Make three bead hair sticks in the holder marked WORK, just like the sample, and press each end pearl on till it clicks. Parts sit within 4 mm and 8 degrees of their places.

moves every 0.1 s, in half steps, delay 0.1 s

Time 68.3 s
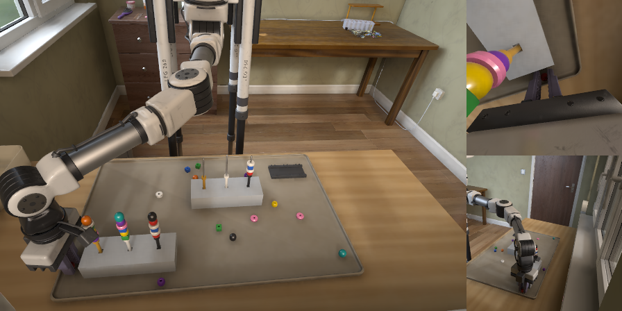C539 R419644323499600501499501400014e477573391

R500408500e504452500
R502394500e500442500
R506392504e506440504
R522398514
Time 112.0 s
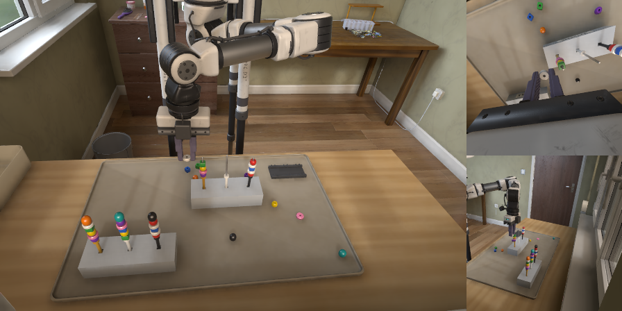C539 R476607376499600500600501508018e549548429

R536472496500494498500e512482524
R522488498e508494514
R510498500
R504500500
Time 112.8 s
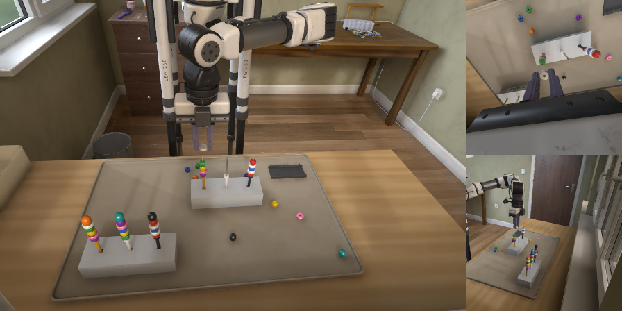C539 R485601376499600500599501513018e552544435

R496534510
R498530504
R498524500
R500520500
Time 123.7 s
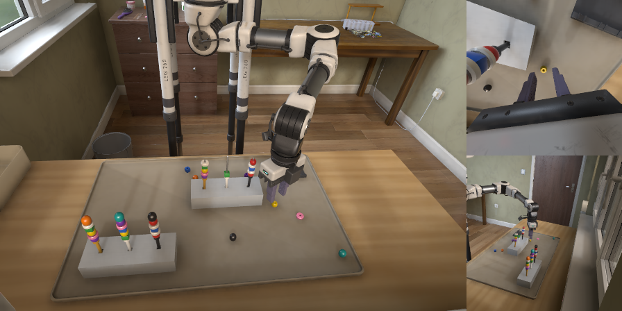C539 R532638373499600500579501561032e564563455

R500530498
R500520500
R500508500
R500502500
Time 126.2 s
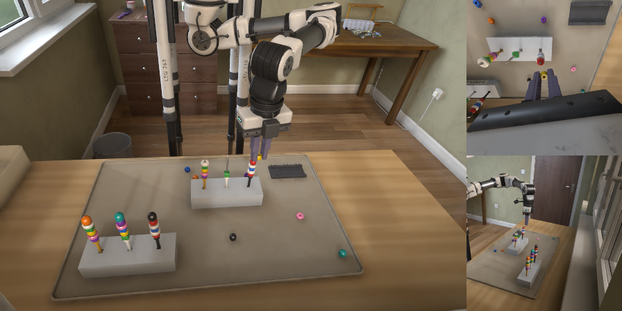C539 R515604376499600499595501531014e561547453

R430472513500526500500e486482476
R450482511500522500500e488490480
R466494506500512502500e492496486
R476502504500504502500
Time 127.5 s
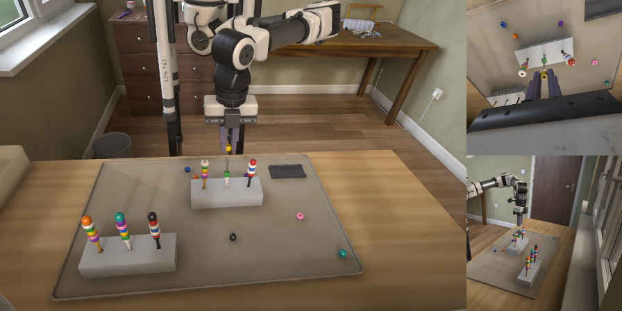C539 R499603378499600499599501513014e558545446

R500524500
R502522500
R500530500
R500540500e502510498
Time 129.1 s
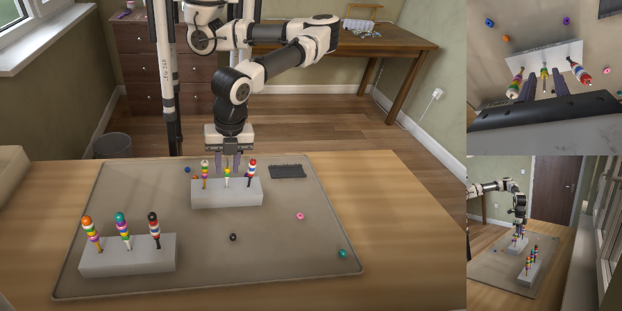C539 R499620378499600499599501513032e559553444

hold
hold
R498492516
R492486534
R479488546500492500500
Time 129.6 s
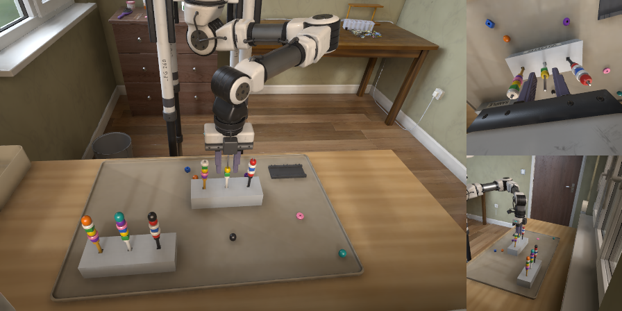C539 R499620379499600499599501513032e560553445

R469496552500482500500
R461510546502474500500e498490500
R456520537502470500500e492492486
R450528533500466500500e488498476
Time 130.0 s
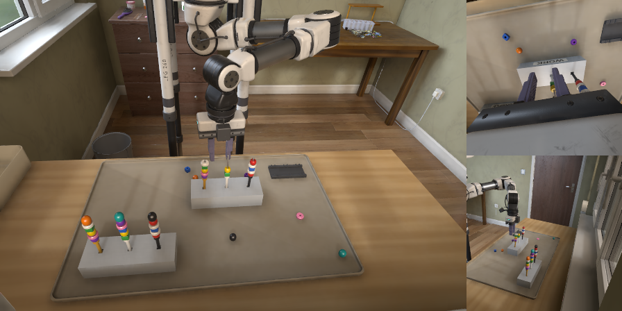C539 R493619389499600499597501524032e560551448

R448532531500466500500e490504472
R448532529500466500500e486504466
R450532529500466500500
R452532529500466500500
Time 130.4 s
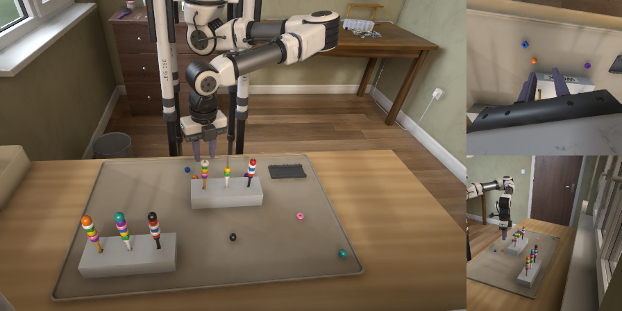C539 R483625396499600499589501545032e557551442

R454530527500466502500
R462528522500472502500
R472524516500478500500
R482522512
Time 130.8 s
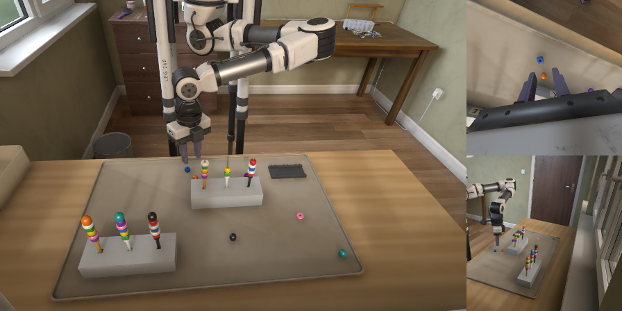C539 R472632402499600499574501568032e554554434

R488520508e492506486
R494514502e498502494
hold
R500500500
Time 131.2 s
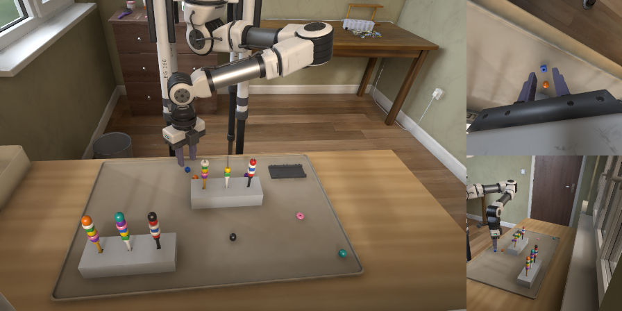C539 R469636404499600499570501571032e552556431

hold
R500502500
R502518498
R502532498
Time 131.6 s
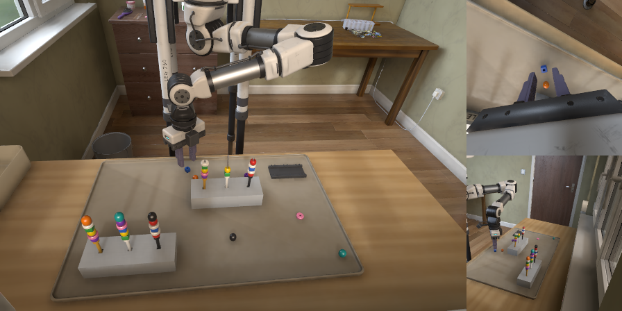C539 R469637404499600499570501571032e552556431

R500534498
R500530500
R500518500
R500508500
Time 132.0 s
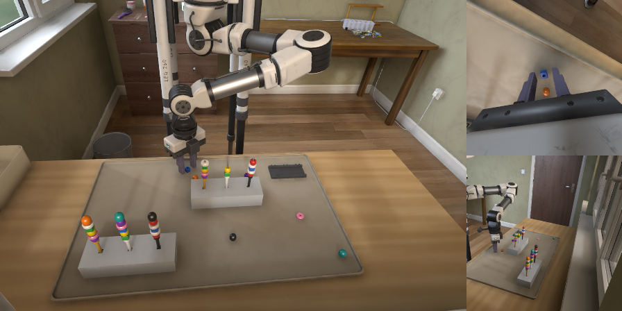C539 R469643403499600500570501571032e552560429

hold
hold
R500500500500500500468
hold
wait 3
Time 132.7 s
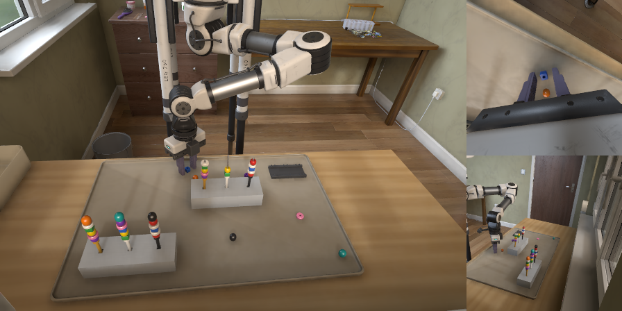C539 R469644403499600499570501571032e552561429

hold
R502496500
R504480496
R510460490500504500500e504470512
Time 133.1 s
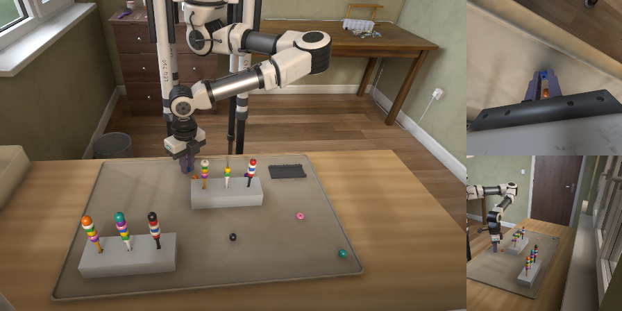C539 R469644403499600500570501571014e552561429

R524444480500514500500e512462526
R538432468500526500500e518460538
R548424459502534502500e517460544
R555420453500536500500
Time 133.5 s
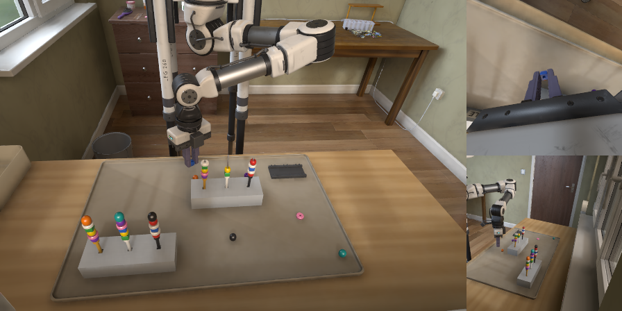C539 R474633399499600499577501563014e554553435

R559420451500536500500
R559420451500538500500
R557420451500538500500
R555422453500536498500
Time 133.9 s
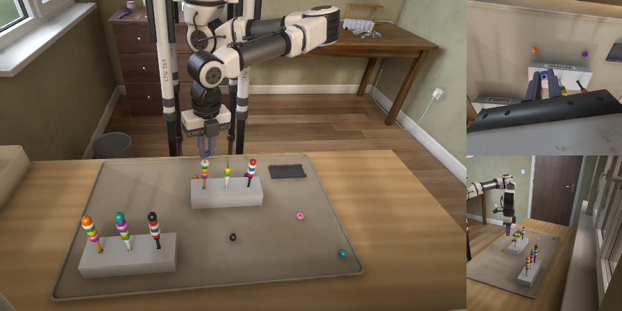C539 R485617390498600500590502543014e558547444

R548436461500532498500
R538454468500528498500e500488506
R526474478500518500500e500492504
R516488486500508500500
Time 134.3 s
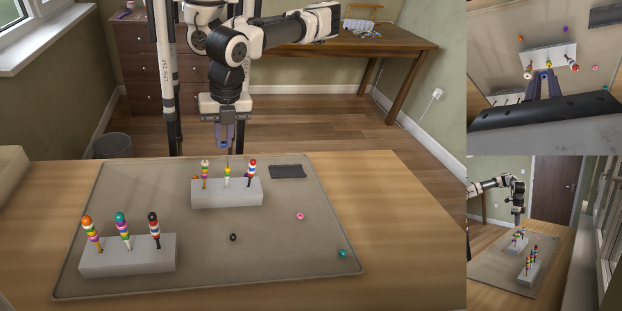C539 R497601380499600500599501516014e558545446

R508498492
R502500496
hold
hold
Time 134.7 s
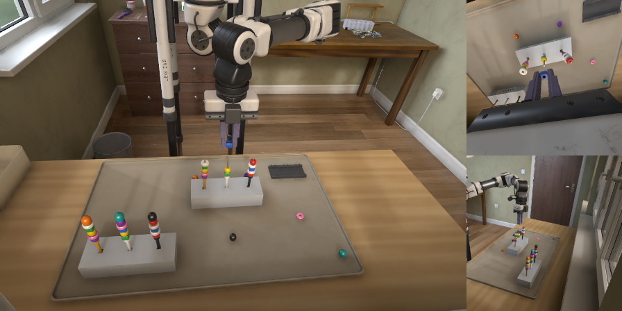C539 R499599378499600500599501513014e558544446

R500514504
R500528508
R500532506
R500530502
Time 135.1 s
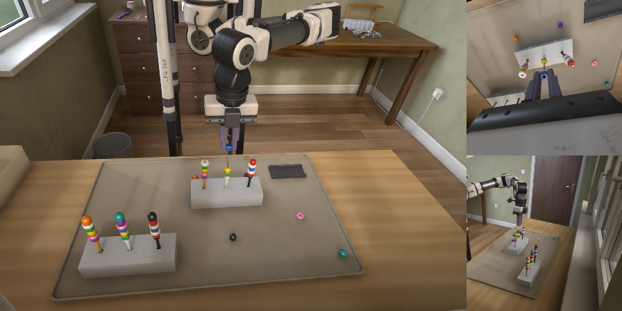C539 R499603379499600500599501513014e558546446

R500524500
R500520500
R500524500e500506498
R500530498e500504498
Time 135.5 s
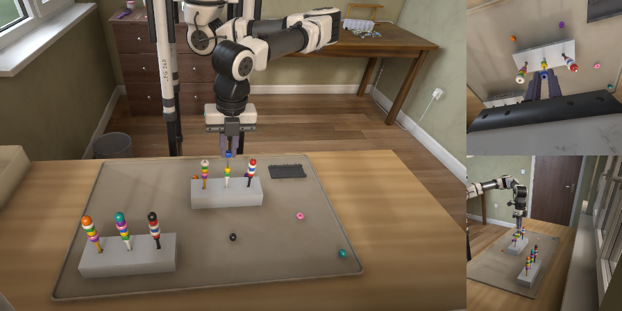C539 R499608379499600500599501513014e559549446

R498530496e500512494
R498528496e502518494
R500524498e502510498
R500518498e500504498
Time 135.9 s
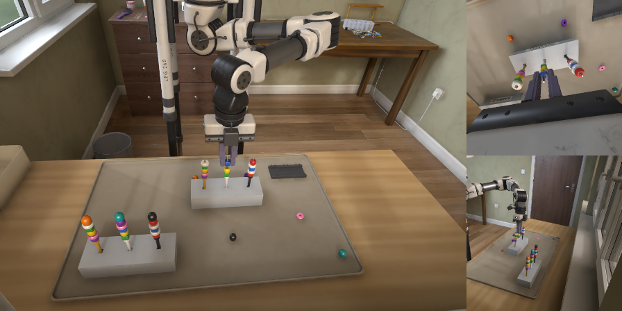C539 R499615378499600500599501513014e559551445

R500510498e500506498
R500506498500500500518
R500502500
hold
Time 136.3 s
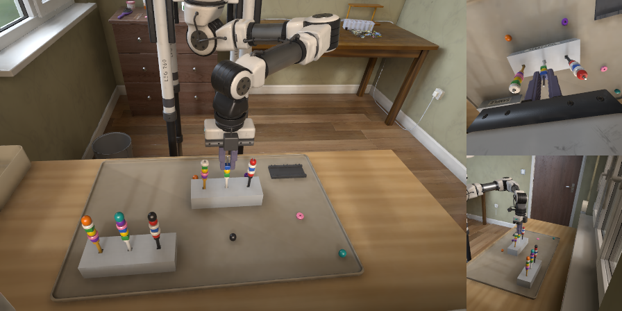C539 R499617378499600500599501513014e559552445

hold
hold
hold
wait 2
R504492484
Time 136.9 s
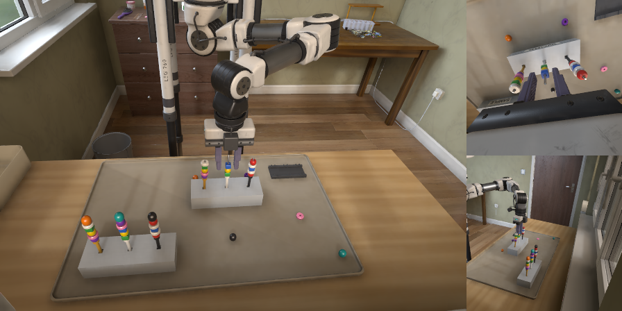C539 R499617378499600500599501513032e559552445

R514486466500500500503
R539492454
R565506455
R584524467e512516518
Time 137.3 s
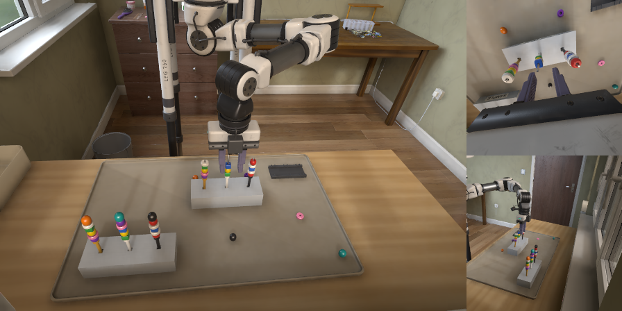C539 R501615373499600500599501513033e558553443

R594536481e516516528
R596542487e518524532
R596544489e516526530
R596544489e512528522
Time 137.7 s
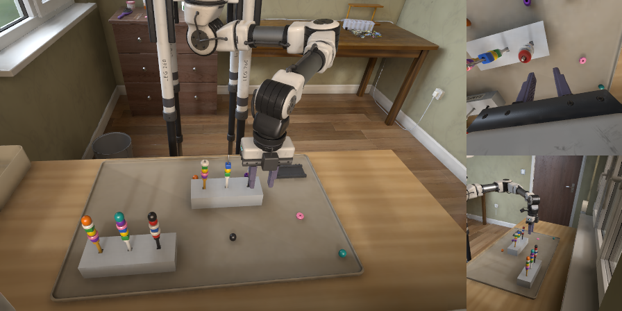C539 R522622367498600500599502513035e561557447

R594542489e510526520
R582540491498500498500e506524510
R564538493e504518508
R542532494
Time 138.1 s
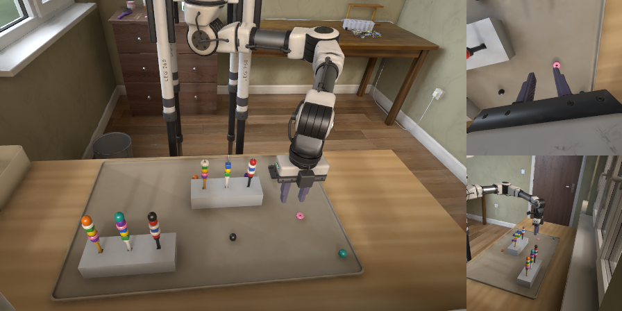C539 R541630365498600500599502513035e563563451

R522524496
R508512498
hold
R500500500
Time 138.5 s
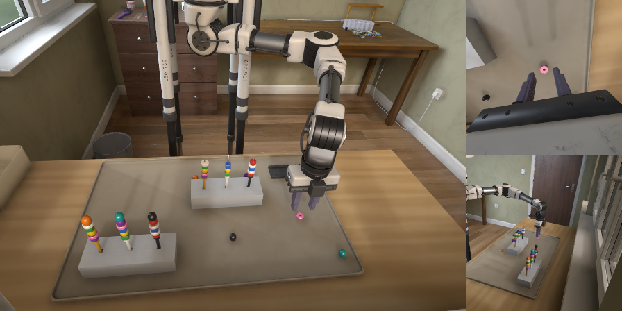C539 R548637364499600499599501513035e563566451

hold
R498502500
R498516498
R498532496
R500536498
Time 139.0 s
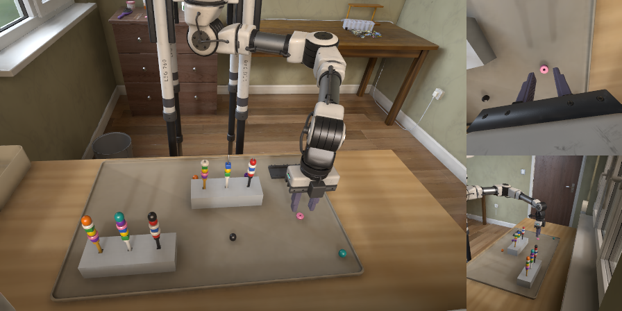C539 R548638364499600499599501513035e563567451

R500530500
R500518500
R500508500
R500502500
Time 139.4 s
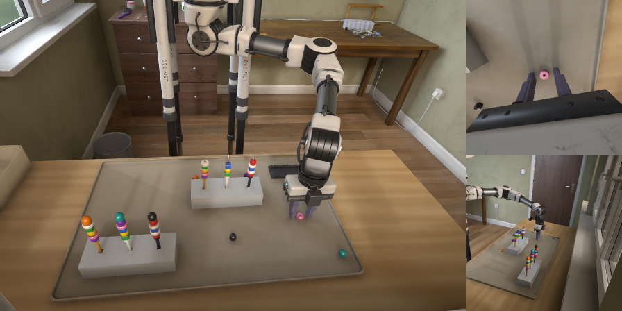C539 R548644363499600499599501513035e563570451

R500500500500500500465
hold
hold
hold
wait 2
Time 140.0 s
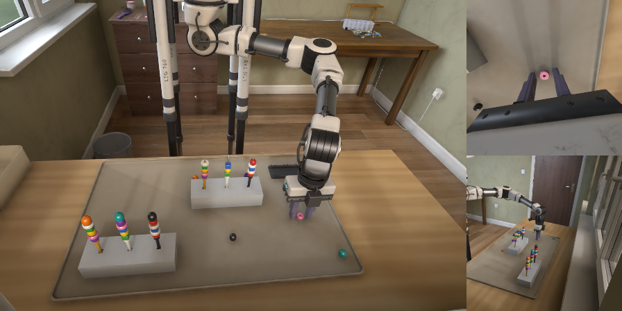C539 R548645363499600499599501513025e563571450

hold
hold
R500498500
R496484502
R488464504e502478502
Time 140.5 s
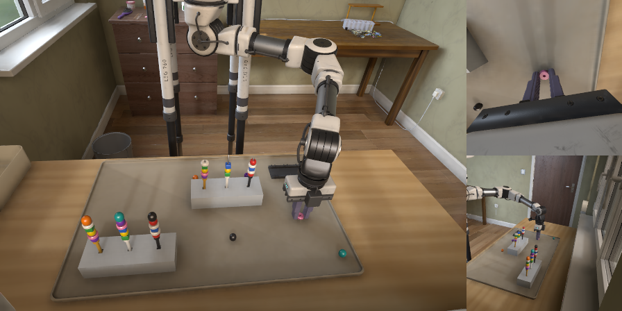C539 R548644363499600499599501513019e563571451

R468446510
R450436515
R436432519e500460506
R430432521e498456504
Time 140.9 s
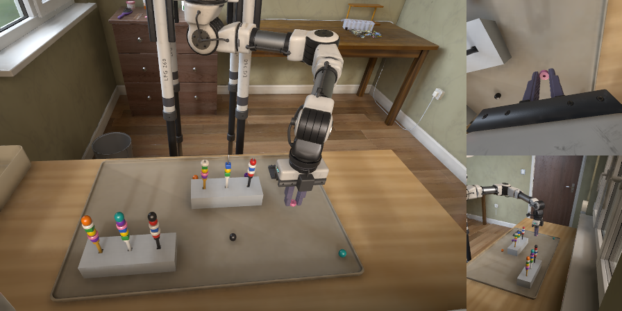C539 R542634365499600499599501513019e564565452

R426432521e494458496
R426432521e492462492
R424434521e492462494
R424436521e490464490
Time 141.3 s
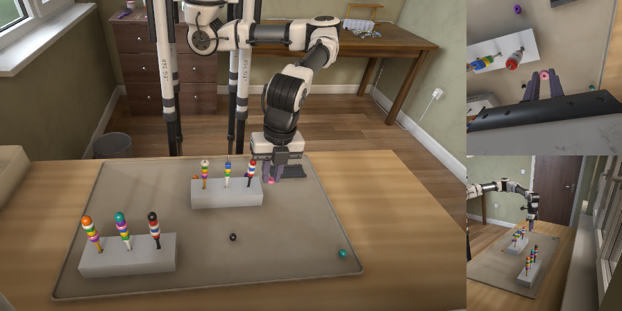C539 R524617370500600499599501513019e563556452

R424438521e486464484
R424440521e486466484
R432448519e484468482
R444460517e486472486
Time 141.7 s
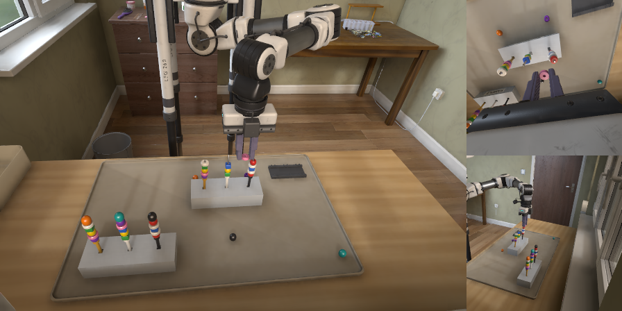C539 R508604375500600499599500513019e560547449

R460476512
R474492508
hold
R496500500
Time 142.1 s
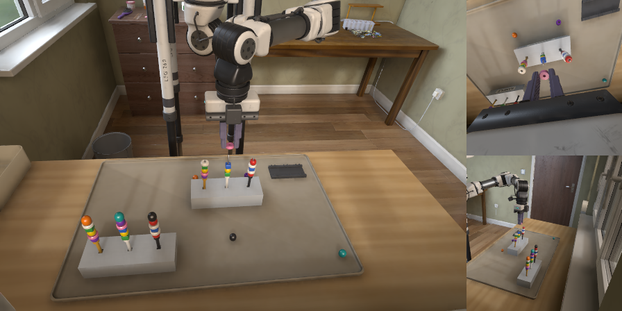C539 R500599378500600499599500513019e557543446

hold
hold
R502514508
R502528514
R502532510
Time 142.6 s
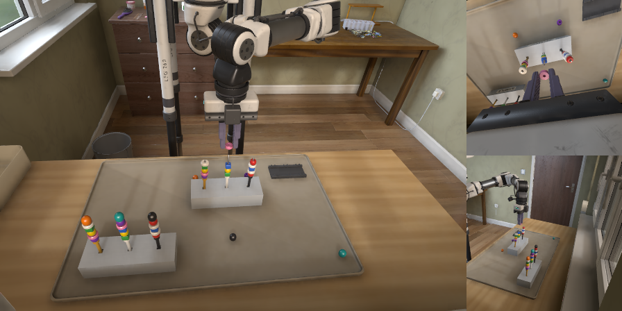C539 R500600378499600499599501513019e558544446

R500530504
R500526500
R500522500
R498524498e500506496
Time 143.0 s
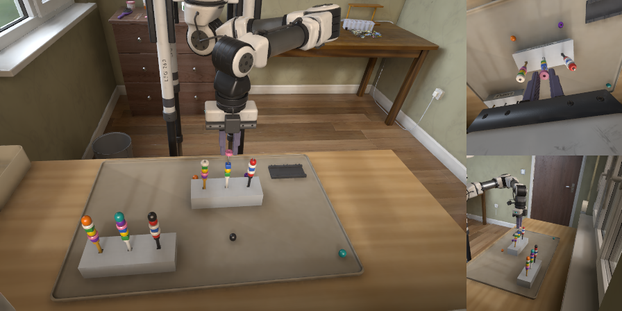C539 R500606379499600499599501513019e559547447

R498526496e500504496
R498524494
R498518496
R498510498
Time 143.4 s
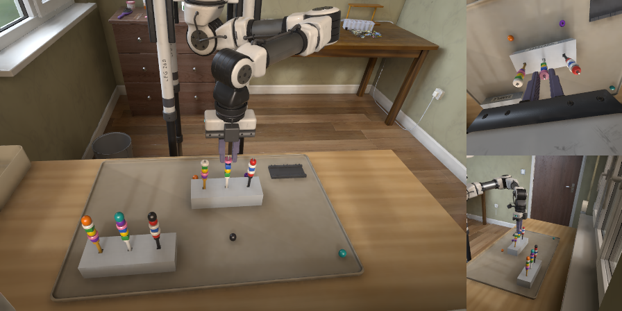C539 R499612379499600499599501513019e559549446

R500506500500500500516
hold
hold
hold
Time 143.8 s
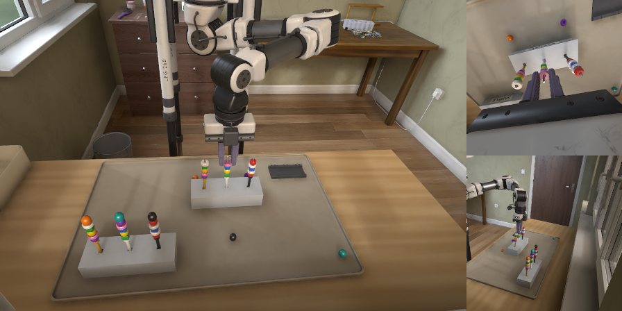C539 R499614378499600500599501513024e559550445

hold
hold
hold
R500492518500500500497
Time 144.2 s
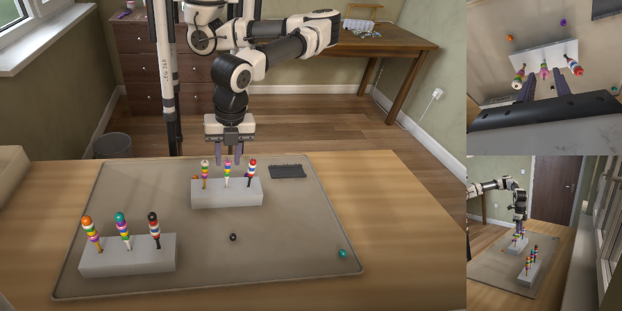C539 R499614378499600499599501513035e559550445

R502490540
R517510558
R533536566
R547562561e527526574
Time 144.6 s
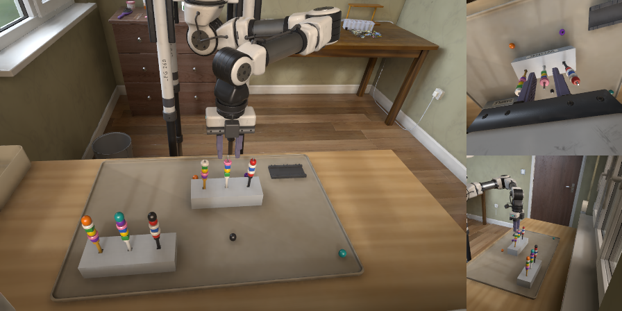C539 R500613384500600499599501513033e562550452

R551576549e523534568
R548576539e517538556
R538568530e513532546
R524550520e506520526
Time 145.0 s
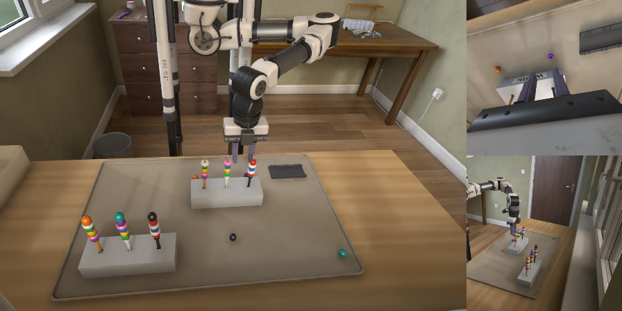C539 R511628397499600499599501513032e567557466

R512534510
R504516504
hold
R500500500
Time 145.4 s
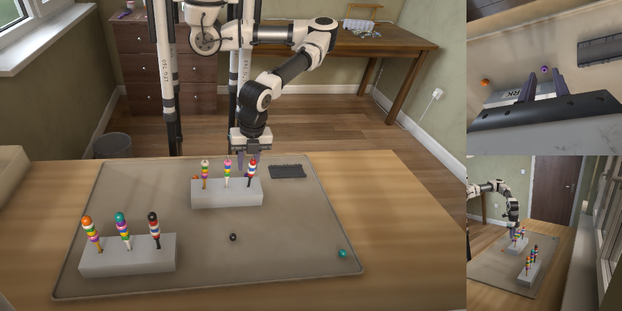C539 R514636400499600499599501513032e567561470

hold
R500504500
R500516498
R500530496
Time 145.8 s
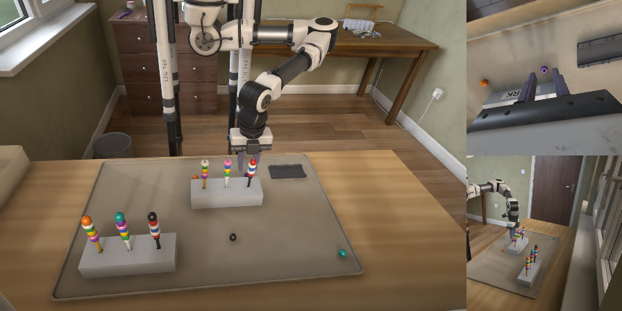C539 R514637400499600499599501513032e567561470

R500534496
R500530498
R500518500
R500508500
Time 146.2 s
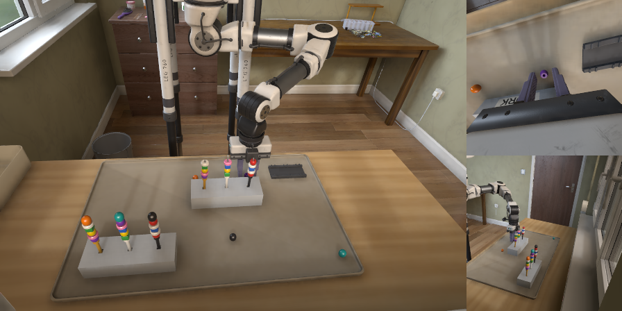C539 R514643399499600499599501513032e568565469

R500502500
hold
R500500500500500500468
hold
hold
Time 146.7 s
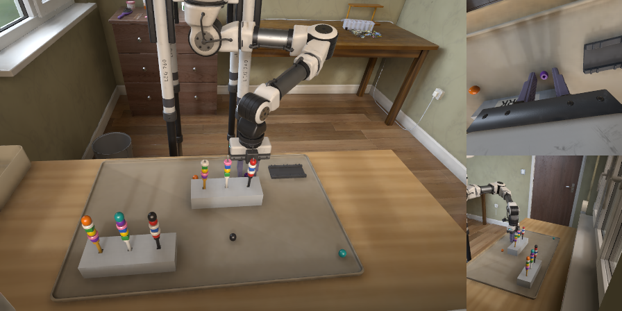C539 R514644399499600499599501513032e568566469

hold
hold
hold
R500498500
R500484500
